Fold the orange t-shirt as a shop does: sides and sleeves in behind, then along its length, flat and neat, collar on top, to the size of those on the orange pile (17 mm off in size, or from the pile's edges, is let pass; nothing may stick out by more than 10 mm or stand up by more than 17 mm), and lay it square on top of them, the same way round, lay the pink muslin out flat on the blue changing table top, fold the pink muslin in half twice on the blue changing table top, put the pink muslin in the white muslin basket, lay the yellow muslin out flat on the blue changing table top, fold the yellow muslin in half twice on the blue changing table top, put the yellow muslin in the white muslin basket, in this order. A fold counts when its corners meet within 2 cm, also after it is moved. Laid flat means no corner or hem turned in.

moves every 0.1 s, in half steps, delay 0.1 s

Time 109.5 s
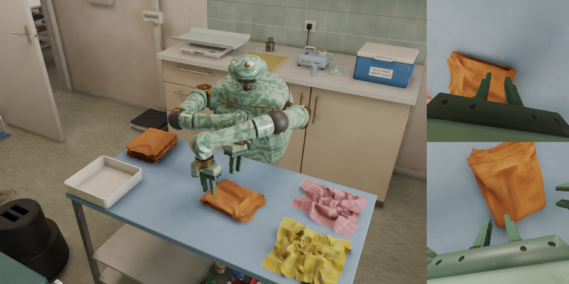C531 R518726564490597479429478433029e458684605 L492728533511599496419511558029e555663557

R496502506496532490500e488510504 L494504506500498496500
R494502504496532488503e484502506 L494502506502498496500
R494502506496532490500 L496502508502500496500
R496502506496532490500 L496504508500500496500
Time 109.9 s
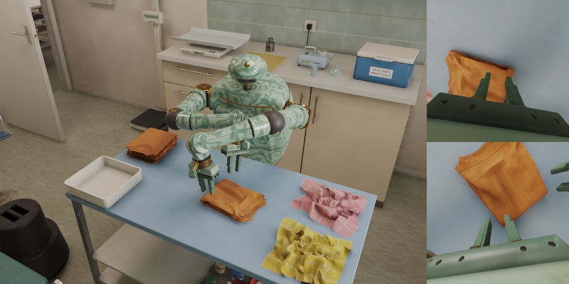C531 R516727565493597478412483457032e454685606 L491728534515599497419513557032e551664558

R496502504494532490500 L494504506500500496500
R494504504494530490500e486502506 L494502506
R494504504496530492500 L496502506502500496500
R494502506496528492500 L496502506
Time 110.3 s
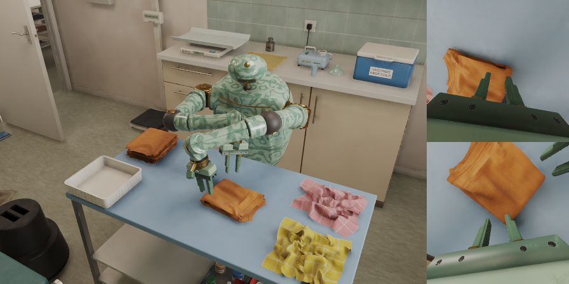C531 R515728566494597476404488476032e452687607 L490729535517599498419515557032e549665560

R494504506496528490500 L496504506500500496500
R494504504496528490500e488500506 L496504506500500496500
R494504506496528492500 L496504506
R494502506496528492500 L498504506
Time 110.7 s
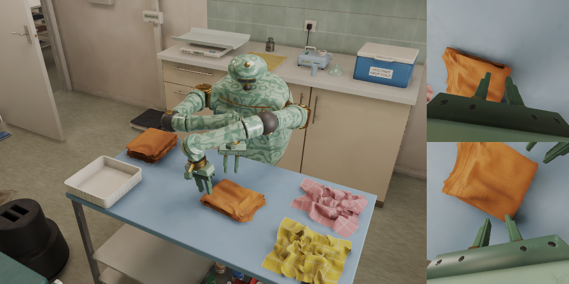C531 R514729567496597474400495498032e450688608 L489730536520598498420517557032e546666561

R494504506496526492500e490506504 L498504506
R494506504496524492500 L498504506
R494504504496524492500e492500504 L498504506
R494504504498524492500 L498504506
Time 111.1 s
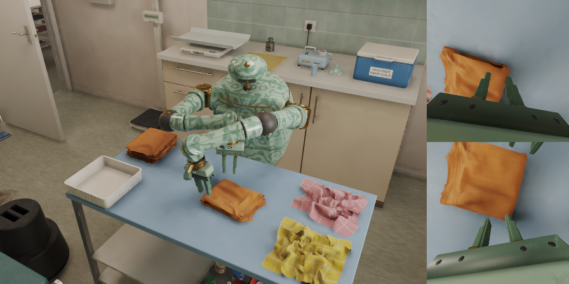C531 R512730568496596472402501517032e447689609 L488731537520598498420517557032e545667561

R494504504498524492500 L500506506
R492506504498522492500 L500506506
R492508504498520492500e490500506 L500506506
R492510504498520494500 L500504506
